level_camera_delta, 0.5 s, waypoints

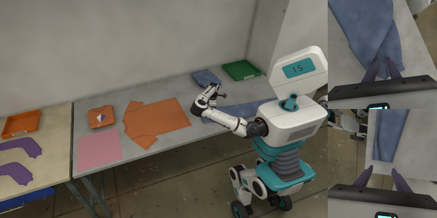R 911 1013 1269, 0 100 0, -30 0 95, 71. L 275 1114 1138, 0 100 0, -13 0 -99, 36. Base. Camera 1936, -5 67 74, 100 8 0

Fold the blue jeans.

R500500500500500500500 L501503502500500500488 B500500500
